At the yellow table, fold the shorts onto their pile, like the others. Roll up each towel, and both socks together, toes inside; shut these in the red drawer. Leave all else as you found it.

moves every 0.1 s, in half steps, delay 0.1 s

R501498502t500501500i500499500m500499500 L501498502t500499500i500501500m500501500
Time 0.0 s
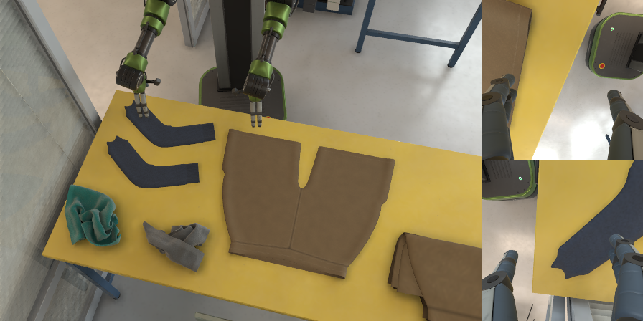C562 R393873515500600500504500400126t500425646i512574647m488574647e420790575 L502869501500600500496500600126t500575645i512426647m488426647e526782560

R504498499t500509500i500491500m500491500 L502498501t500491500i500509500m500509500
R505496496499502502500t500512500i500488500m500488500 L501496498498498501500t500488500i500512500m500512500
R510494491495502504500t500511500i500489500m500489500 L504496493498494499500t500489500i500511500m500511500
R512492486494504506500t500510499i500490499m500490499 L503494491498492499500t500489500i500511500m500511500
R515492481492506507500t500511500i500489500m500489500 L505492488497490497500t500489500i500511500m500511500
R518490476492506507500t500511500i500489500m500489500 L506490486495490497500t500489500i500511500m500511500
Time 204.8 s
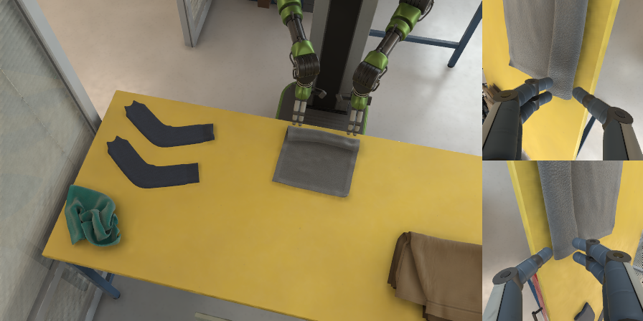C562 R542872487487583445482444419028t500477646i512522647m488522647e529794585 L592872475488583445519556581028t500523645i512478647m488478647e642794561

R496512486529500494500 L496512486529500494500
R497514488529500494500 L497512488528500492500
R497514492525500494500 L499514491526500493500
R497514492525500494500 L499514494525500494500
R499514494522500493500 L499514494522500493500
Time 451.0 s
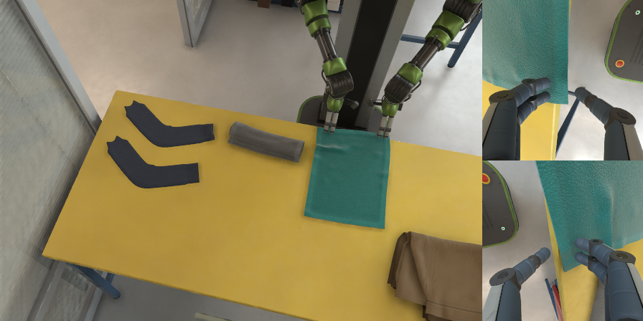C562 R573881486491591461479459411034t500474646i512525647m488525647e550786566 L622881480490591461521541589035t500526645i512475646m488475646e675785544

R500512496 L501512506
L503508505
R500504500 L501504502
hold
hold
hold
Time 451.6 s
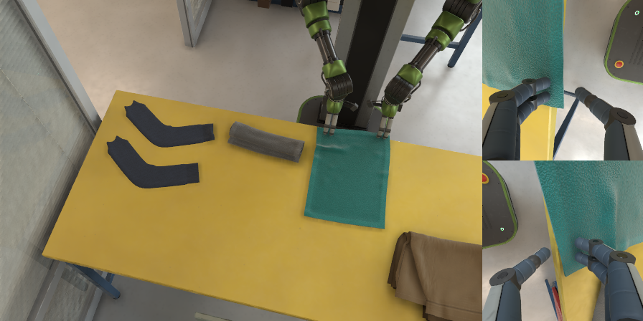C562 R573883485491591460479459411034t500474646i512525647m488525647e550786565 L622883480490591461521540589035t500526645i512475646m488475646e675785543

L501500502
hold
Rm500501500
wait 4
R500502500
hold
Rm500499500
Lm500500501
hold
R499500503497500499500i500499500 L500502500498500501500
R500502504494500501500 L500504500494500501500
R501504509486500504500 L499506503485500502500
R503506512477500505500 L499506503477500505500
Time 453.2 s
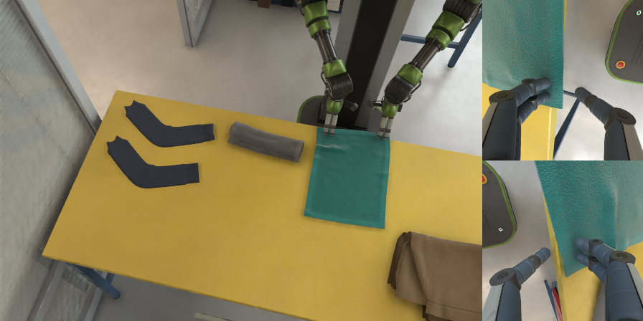C562 R573883485490590458480457412035t500474646i512525647m488525647e550786565 L622883480490591459520542588035t500526645i512474646m488475647e675784544

R505508516471500506500 L499508503471500506500
R503508517468500506500 L499510503468500509500i500501500m500500499
R505508516467500507500 L499510503468500509500
R504510514467500507500 L500510500468500509500
R503510512468500509500 L500510500468500509500m500501500
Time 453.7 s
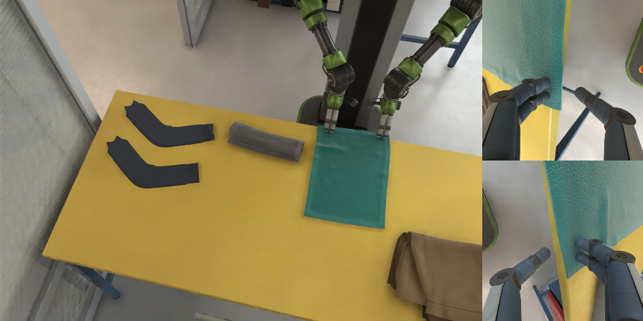C562 R573885487486579440482439423034t500474646i512525647m488525647e545785572 L622885480487579441518561577035t500526645i512475646m488474646e681783546

R502510511468500509500 L500510500466500510500
R501510513468498509500 L500510500466500510500i500500501
R503508512467498507500m500499500 L500508500468500509500
R503508512467498507500i500498500 L500508500468500509500
R504508510471500506500 L499508498471500506500i500501500
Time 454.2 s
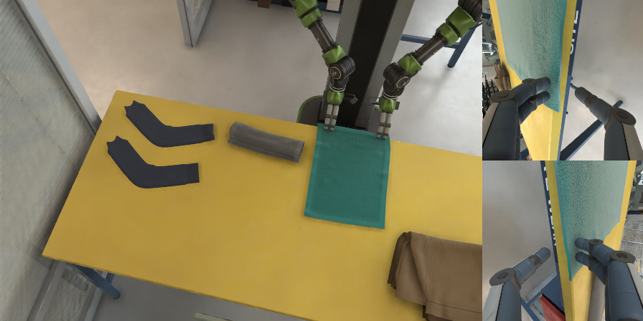C562 R573886489482562423486421440035t500474646i512526647m488525647e538783573 L622886480483562423514579560035t500526645i512474647m488475647e687782543

R503506508475500506500 L499506498475500506500
R502504503483500503500 L499504498484500505500m500501500
Ri500498499
Lm500501500
hold
